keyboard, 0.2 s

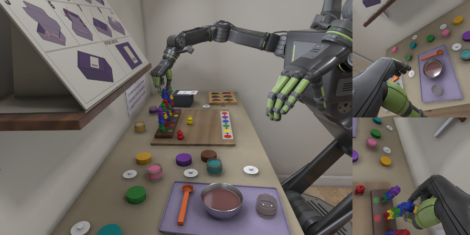R -70 270 990, 0 100 -1, -72 -1 -69, 7, tips 15 31 124, 15 63 126, 6 44 64, -10 42 58, -22 41 52. L 247 186 476, 0 100 0, 99 0 15, 96, tips 15 12 123, 21 -106 124, 4 -106 125, -13 -107 122, -28 -104 102. Base. Camera 458, -2 37 93, 100 6 0

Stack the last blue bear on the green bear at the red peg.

R> a7 f3 s1 e2 x7
